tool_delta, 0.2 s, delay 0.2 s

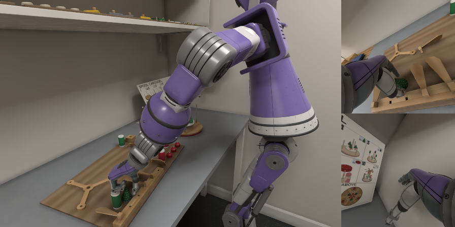R 184 329 1429, -5 91 42, -12 -42 90, 96, tips 15 -12 123, 21 106 124, 4 106 125, -13 107 122. L -170 461 544, 0 100 0, 99 0 -16, 24, tips 15 -20 124, 15 -73 126, 6 -44 74, -10 -40 66. Base. Camera 501, -1 33 94, 100 4 0

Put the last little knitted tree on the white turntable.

R500500500t500500500i500500500r500500500 L500501501500500500494t500495500i500505500m500500500r500499501 B500500500
